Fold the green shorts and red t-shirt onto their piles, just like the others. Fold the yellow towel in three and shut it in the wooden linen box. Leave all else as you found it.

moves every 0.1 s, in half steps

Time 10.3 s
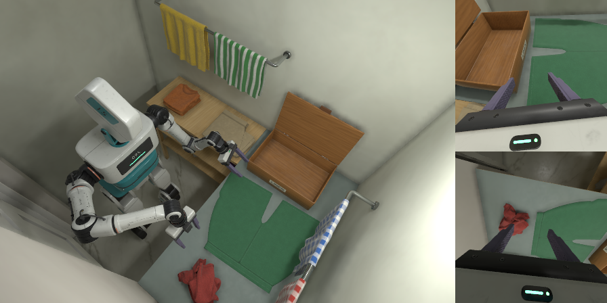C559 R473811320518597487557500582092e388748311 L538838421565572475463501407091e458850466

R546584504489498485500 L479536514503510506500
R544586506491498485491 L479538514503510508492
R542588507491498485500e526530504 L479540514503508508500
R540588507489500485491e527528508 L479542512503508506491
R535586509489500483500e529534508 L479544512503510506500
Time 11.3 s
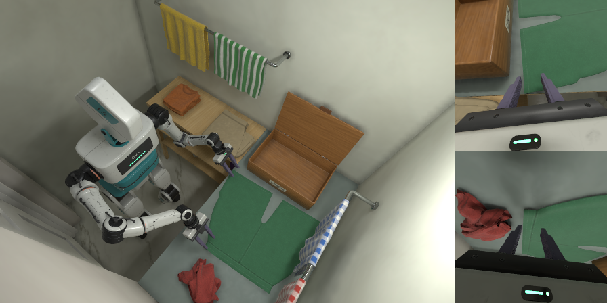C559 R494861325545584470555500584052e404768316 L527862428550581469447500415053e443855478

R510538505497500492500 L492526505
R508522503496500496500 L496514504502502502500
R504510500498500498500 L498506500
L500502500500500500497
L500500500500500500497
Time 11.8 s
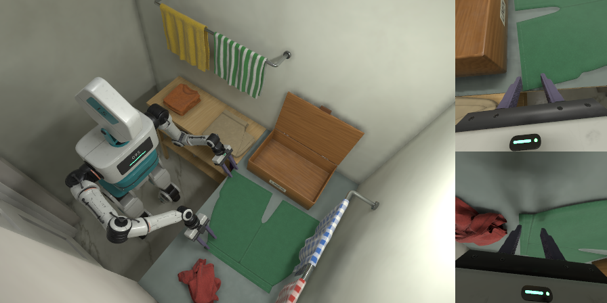C559 R496867326548582469555500584052e406773317 L525867429548582469445500416053e440856480

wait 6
R500500498
hold
hold
hold
R502504500 L500506498
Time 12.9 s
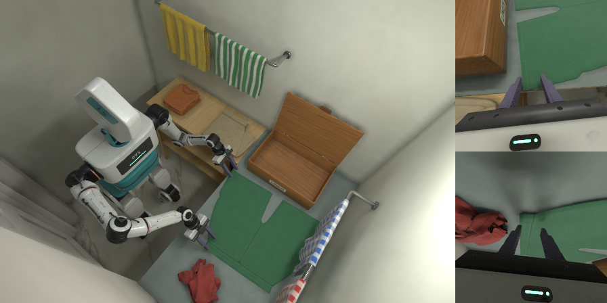C559 R496867326548582469555500584052e406773317 L525866429548582469445500416050e441856480

R502510500 L500512498
R502518500 L500518498
R502522498 L502522498
R502520498 L502520496500500498500
R502514498 L500514496
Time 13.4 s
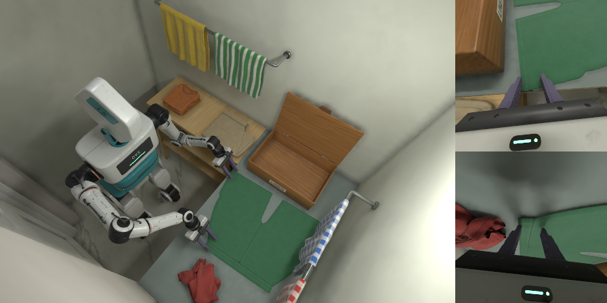C559 R496871325548582469555500584052e407776318 L526871428548582469445500416050e438856480

R502506500 L500506498
hold
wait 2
R500502500 L500502500
R500504500 L500504500
R500506500
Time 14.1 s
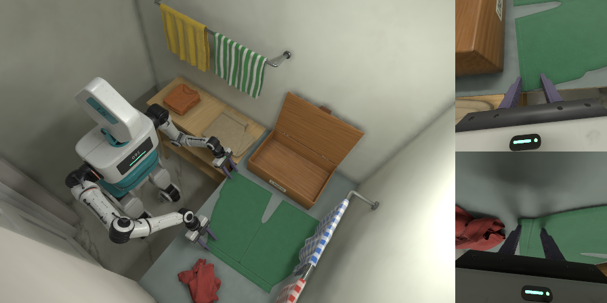C559 R496872325548582469555500584052e407777318 L526872428548582469445500416050e437856480

R500506500 L500502500
R500506500 L500504500
R500506500
R500504500 L500504500
R500502500
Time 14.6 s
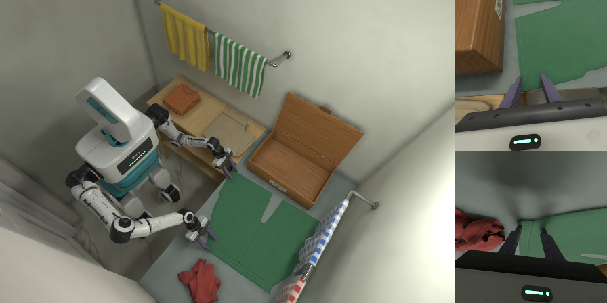C559 R496874325548582469555500584052e408778318 L526873428548582469445500416050e437856480

R500502500500500500497 L500504500
R500504500
L500502500
hold
hold
hold
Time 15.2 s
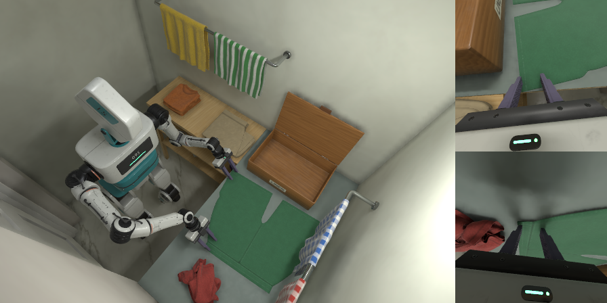C559 R496874325548582469555500584049e408778318 L526874428548582469445500416050e437857481

hold
L500502500
R500502500
R500504500 L500504500
L500504500
L500504500
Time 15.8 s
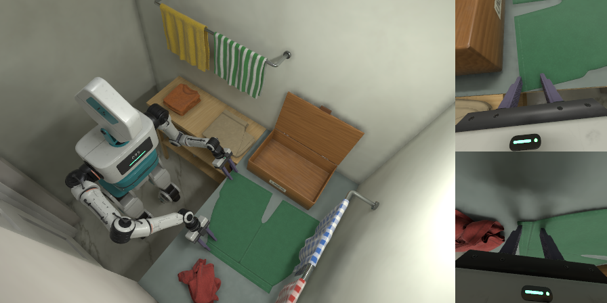C559 R496874325548582468555500584049e408778318 L526874428549582469445501416050e436857481

R500504500 L500504500
L500506500
R500506500
hold
hold
L500508500
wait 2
R500504500500500502495 L500506500500500502494
hold
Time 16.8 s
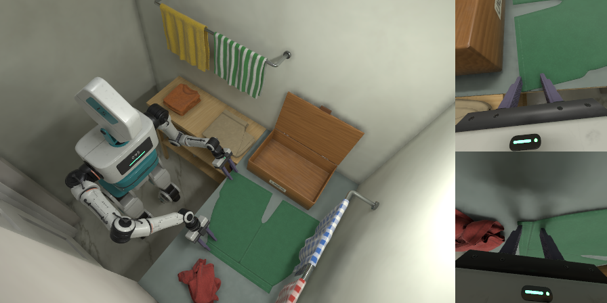C559 R496874325548582468555500584049e408778318 L526874428549581468445500416050e436857481

R500506500 L500508500
hold
R500504500
R500504500502500500500 L498506500
R500506500502500500494 L498506500502500502494
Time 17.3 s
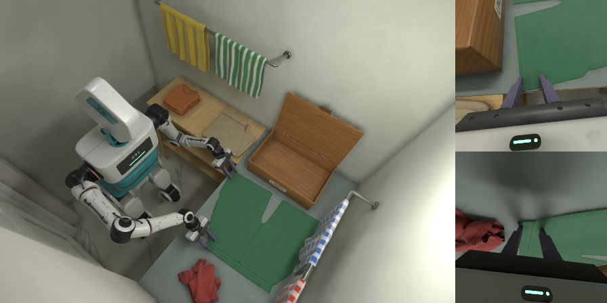C559 R496874325548582468555500584038e408778318 L526874428549581468445500416038e436857481

L500508500
hold
hold
R500506502500500500494 L500506502500500502495
hold
L500508500
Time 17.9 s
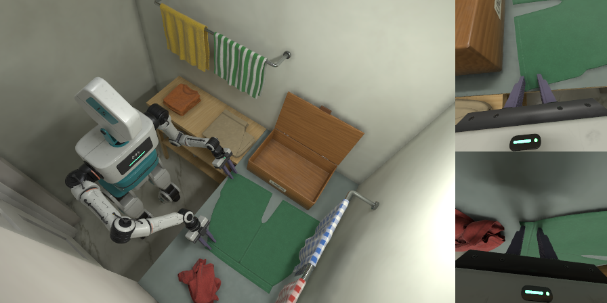C559 R496874325548582468555501584033e408778318 L526874428549581468445500416034e436857481

hold
R500508502502500500494 L500508502500500502493
hold
hold
hold
R500508500502500502494 L500508502502500502494
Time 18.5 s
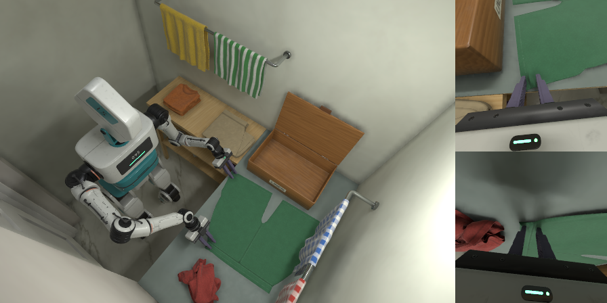C559 R496874325548581468555500584027e408778318 L526874428549581468445500416027e436857481

hold
hold
hold
R500508500500500500493 L500508502502500502494
hold
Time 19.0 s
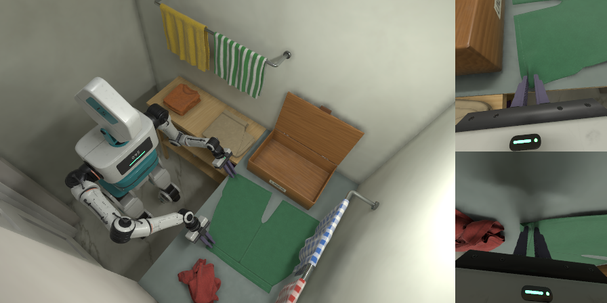C559 R497874325548582468555500584015e408778318 L526874428549581468445500416016e436857481

hold
hold
R500508502502500502495 L500508502502500500494
hold
hold
L500510502
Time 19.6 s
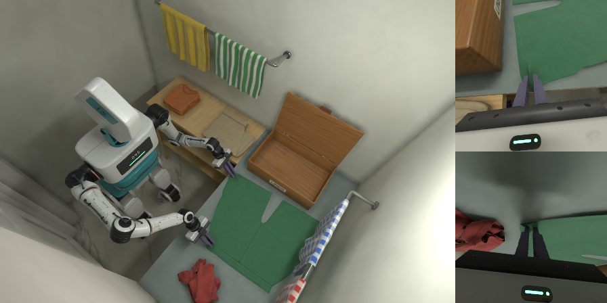C559 R497874325548582468555500584010e408778318 L526874427549581468445500417012e436857481

R500508500500500500497 L500510502502500502495
R500508500500500500497
hold
L500508504
R498510500502500502495
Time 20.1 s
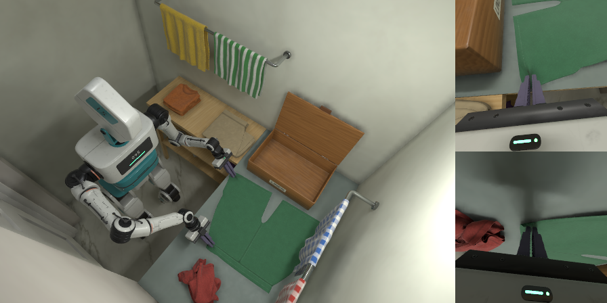C559 R497874325548581468555500584002e408778318 L526874427549581468445500417007e436857481

hold
R500508502
hold
hold
hold
hold
hold
hold
hold
hold
hold
L500510504
hold
hold
L500508504
hold
hold
hold
hold
hold
hold
hold
L502510504
hold
L500508504
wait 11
L500510504
hold
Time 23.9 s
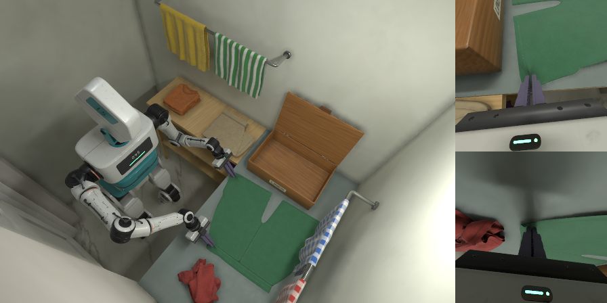C559 R497874325548582468555500584002e408778318 L526874427549581468445500417007e436857481

hold
L500508504
hold
hold
hold
hold
hold
L500510504
hold
hold
L500508504
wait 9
R498504502 L500504504
R496500502 L500498506
R494490503 L498486506
R492480505 L498472506
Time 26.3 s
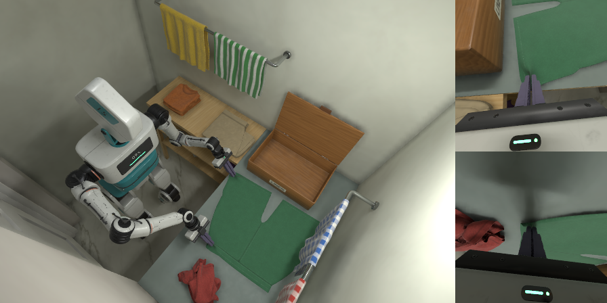C559 R496873326548582469555500584002e407777318 L525872428548582468445500417005e437857481

R490468505 L495460508502498502495
R485464507 L493452507
R483462507 L491448507500500502500
R481462510 L491446507502500502500
R479462512502500502500 L491446507502500502500
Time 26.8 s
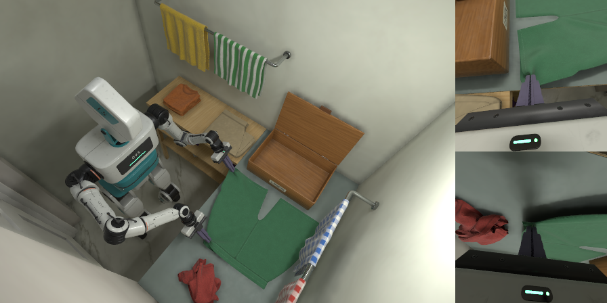C559 R491863329548582469555500584002e404770316 L523858429547583469445500416003e444855479

R479464514502500504500 L491448507502500504500
R477468516 L491448509e548482502
R477470516502500502500 L491450507502500502500e549476516
R479474514502500502500 L492458505502500502500e544474522
R483480513 L494468505502500502500e537478519
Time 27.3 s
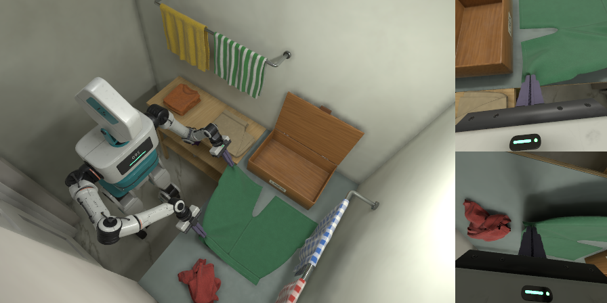C559 R486855333546584471554499584002e401763314 L521846431546584470446500416003e456849481

R489486509500500502500 L496478504e527482518
R494492505 L498486502e519486518
Le509492511
R498500500
hold
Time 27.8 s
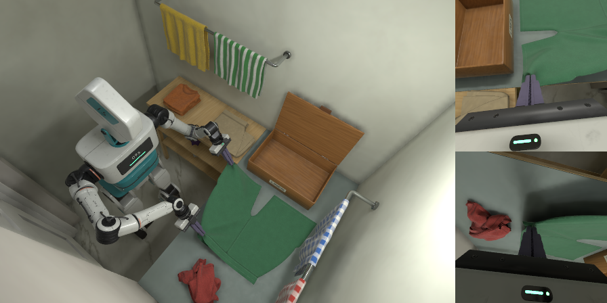C559 R484853334546584471554500584002e400762314 L520843431545584471446500416003e460847485

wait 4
L500498500
hold
hold
hold
R498496502 L498496502e507492511
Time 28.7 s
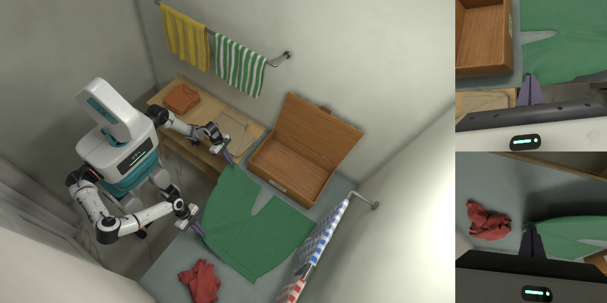C559 R484853334546584471554500584002e400762314 L521843431545584471446500416003e460847485

R494494505 L496492504502500502500e514484521
R487490509502502502500 L491484507e525470536
R483486513502502504500 L487476509502502504500e532458549
R476482518502500504500 L481466512502502506500e539444557
R470480524502500504500 L477460516503500506500e543432560
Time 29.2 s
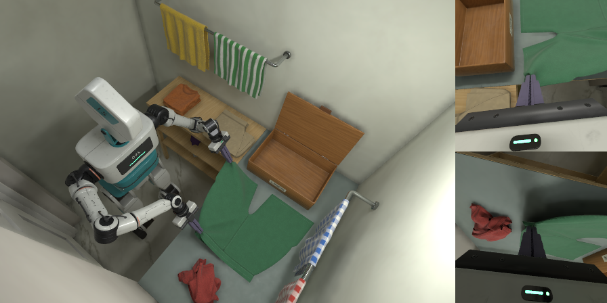C559 R481850337544585471555500584002e399759314 L518838433543586472445500416003e468837495

R468478525504500504500 L474460518503500506500e540428555
R466478525503500506500 L472460518503502508500e534428549
R466478527503500506500 L472458518503502508500e529430542
R466480529503502506500 L472458520505502508500e525430538
R464482529503502506500 L470460522507502511500e523424534
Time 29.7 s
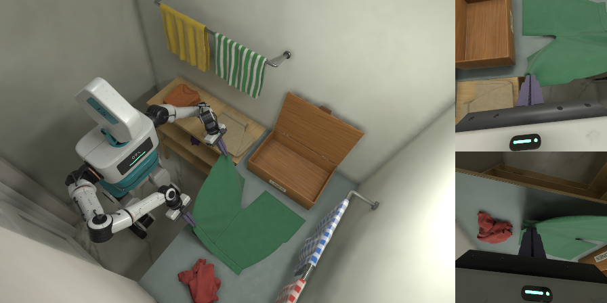C559 R471844344540588474555500583002e396754314 L511826438537590476445500417003e476818508

R462482529503500508500 L468462521509500515500e521420532
R461482531505500508500 L468462523511500517500e518418528
R461484533507500509500 L468462525511500517500e512420523
R461486531505500510500 L466466525510500519500e506424523
R461486531505500510500 L468468523511500517500e502432520
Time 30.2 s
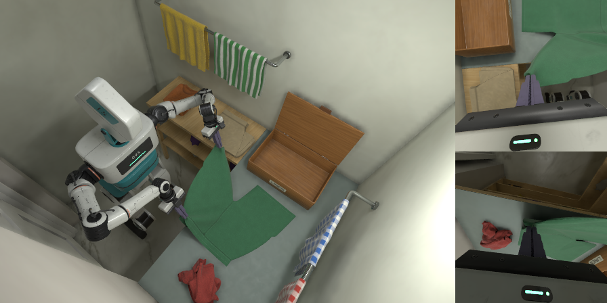C559 R461840353533592478555500583002e394750314 L502817445524596485445500416003e480796516

R468488527505500506500 L472472522509500515500e499442514
R474492520504500504500 L479478516507500513500e497456514
R483494513502500504500 L485486511503500508500e498476506
R489496509502500504500 L491492507502500504500e498486504
Le498494504
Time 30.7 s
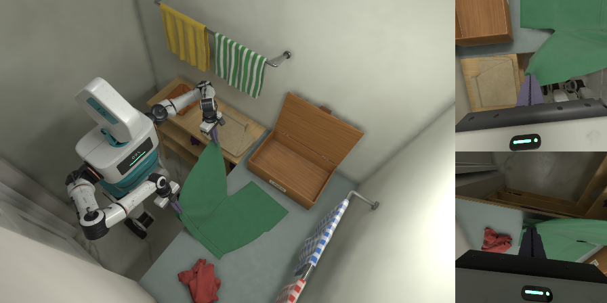C559 R454837358529594481555500583002e393748315 L497812449515598490445500416003e480786518

hold
hold
hold
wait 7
R502500500 L504498498502502500500e504496496
R504498498 L510496495e509494491
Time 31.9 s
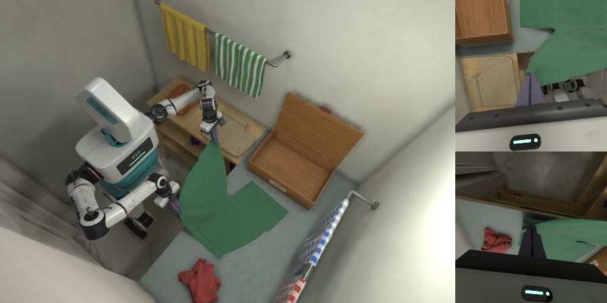C559 R454837358528594481555500583002e393748315 L497811449514599491445500417003e480785518

R511498493502502502500 L521492490500502500500e511494487
R515496489502504502500 L530490482500504500500e515492483
R521496488502506504500e504502500 L540488475500504500500e520488476
R525496486504504504500e508506505 L548486472500504500500e523490470
R527496486504504504500 L555486468500506498500e527492464
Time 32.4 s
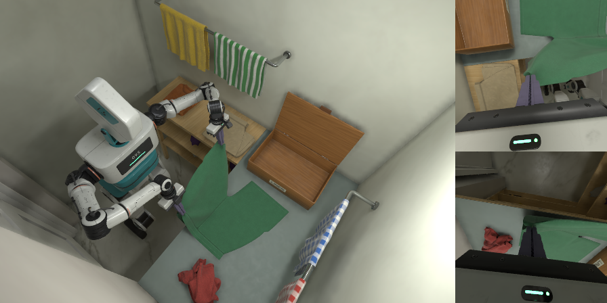C559 R459836355525595482558500581002e394749315 L506809443513599490442500418003e485783512

R527496484504506504500 L555490466500506498500e525494464
R527498484504506504500e506502502 L555492466498506498500e519488465
R527498484504506504500e512510503 L553494464498506498500e517480469
R527498484502506504500 L553496462498506498500e515476469
R527500484504504504500 L553500462498506498500e512476471
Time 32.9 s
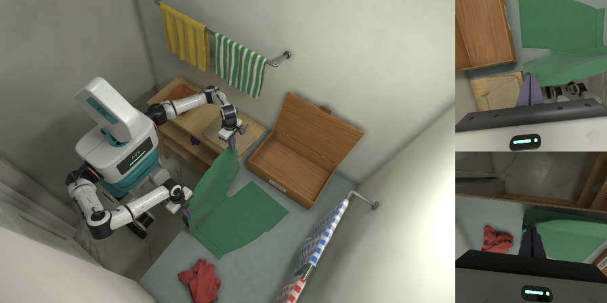C559 R467836351519597484562500578002e397751316 L521807434513599489437500422003e491779502

R527500484504504502500 L553502462498504496500e513482469
R527502486504504502500 L553502462498504496500
R525502486504504504500 L551502462498504496500
R523502486504504504500 L551504464
R521502488502504502500 L543506467498502496500
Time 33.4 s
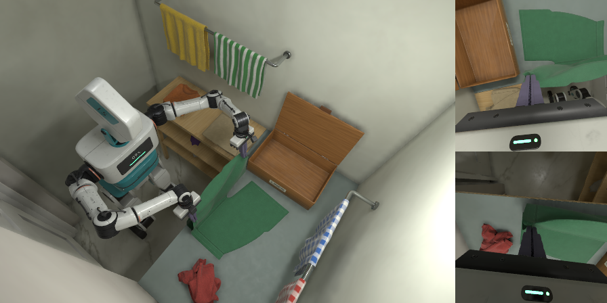C559 R474836347515598488565500576002e401755318 L536808424514598488435500424003e495776491

R517502491502502502500 L532506475496504498500
R511500493 L521504484498502498500
R506500497 L513502491
R502500498500502500500 L506500495
hold
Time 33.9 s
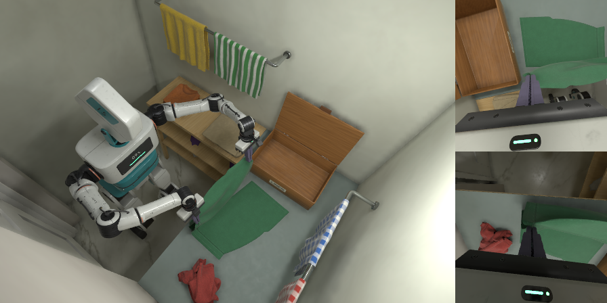C559 R477837346513598488566500575002e403757319 L541809419515598487434500425003e496776486

hold
hold
hold
hold
hold
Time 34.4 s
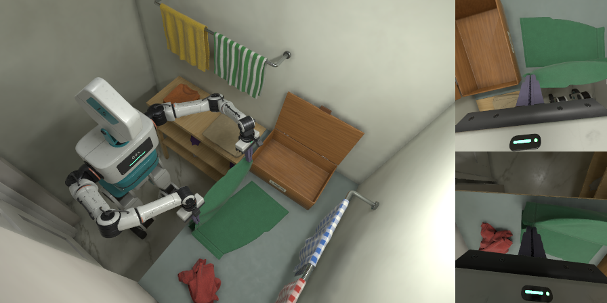C559 R477837345513598488566500575002e403757319 L541809419515598487434500425003e496776486

hold
hold
hold
hold
hold
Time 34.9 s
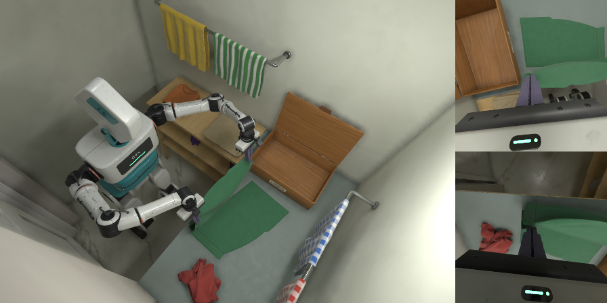C559 R477837345513598488566500575002e403757319 L541809419515598487434500425003e496776486

hold
hold
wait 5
B501500500
R498500502 L498500502
R496502502 L496500504 B502500500
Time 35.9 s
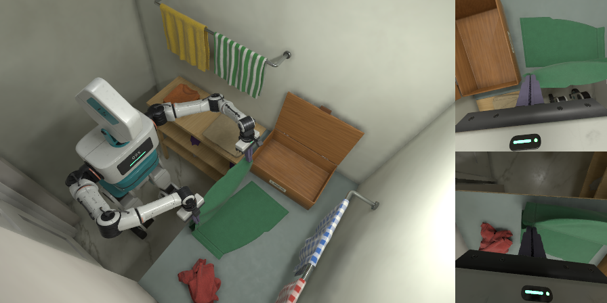C559 R477837345513598488566500575002e403757318 L541809419515598487434500425003e497776486

R494500503 L494498505 B504500500
R494500505 L492498505 B505500500
R492500505 L492500505 B506500500
R489498507 L489500507 B507500500
R487498511 L487500509 B508500500
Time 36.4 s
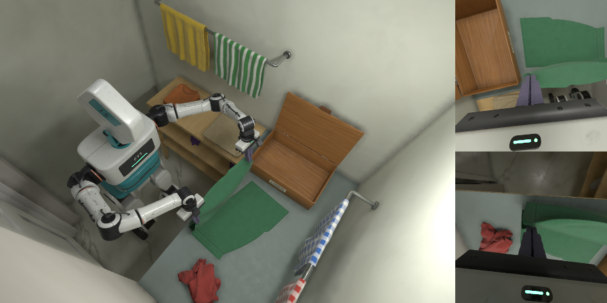C559 R477837345513598488566500575002e404756316 L541808419516598487434500425003e498776487

R485500511 L487500511 B508500499
R483500511 L485500511 B509500499
R483500513 L481500512 B510500500
R483500515 L481500514 B512500500
R481500516 L481498516 B513500500
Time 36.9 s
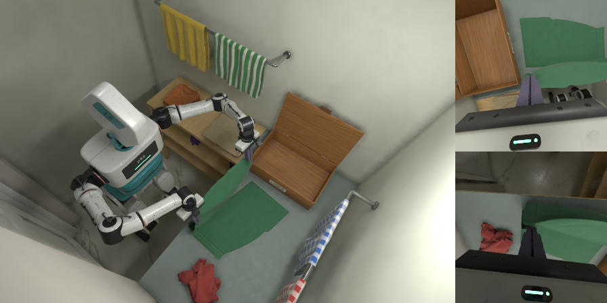C559 R477837345514598488566500575002e407755312 L541809419516598487434500425003e501777488

R479500516 L479498516 B513500500
R477500516 L477500516 B513500499
R477500516e492488499 L477500516500502500500 B514500499
R477500516e494488502 L477500516 B515500500
R474500518502500502500e494492500 L476500520 B516500500
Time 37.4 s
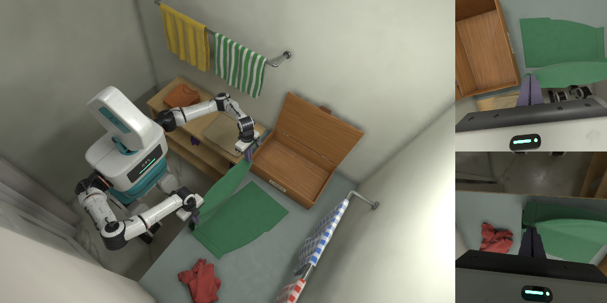C559 R476837345513598488566500575002e411752307 L541809419516598487433501426003e505778489

R474500520 L474500522500500502500 B516500499
R472500520 L474500520 B516500499
R472500520 L472500520 B516500500
R474500520 L472498520 B517500500
R474500522 L474498520 B517500499
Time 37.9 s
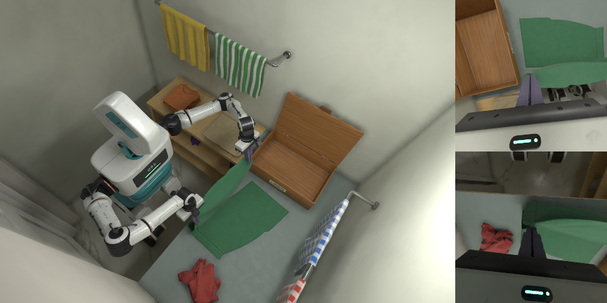C559 R476837345513599489567500575002e416750301 L541808419515598486433500426003e509779490

R472500520 L474500518 B517500499
R472500520 L472500522 B517500500
R472500520 L472500522 B516500500
R474500522 L474500520 B516500499
R474500520 L474498520 B516500499
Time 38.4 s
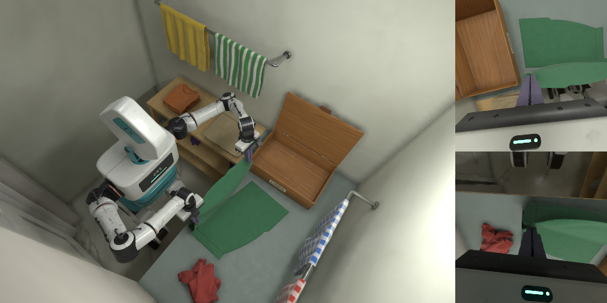C559 R476837345513598489567500574002e423749296 L541809418515598486433500426003e513779491

R474500518 L474500520 B516500500
R474500518e499486508 L474500518 B516500500
R474500520e501486510 L474500518 B515500500
R476500518 L476500518 B514500499
R479500516 L479498516 B513500499
